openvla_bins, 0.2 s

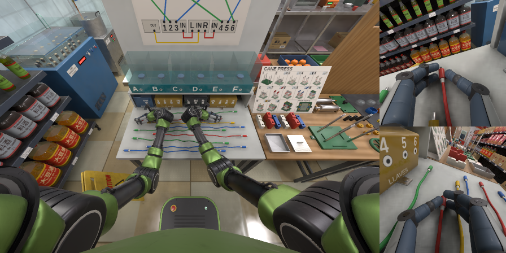R 195 -62 856, 94 17 30, 17 53 -83, 2, tips 0 -8 141, 12 9 144, -12 12 145. L -344 -48 849, -94 22 26, 11 -53 84, 11, tips 0 13 144, 12 -15 146, -12 -15 146. Base. Head 0 55. Camera 1503, 0 -57 -82

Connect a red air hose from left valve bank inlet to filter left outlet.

128 130 130 128 128 128 41 128 120 131 128 132 130 128 134 130 128 129 129 128 128 128 35 128 128 128 128 128 128 128 128 128 128 128 128 128 128
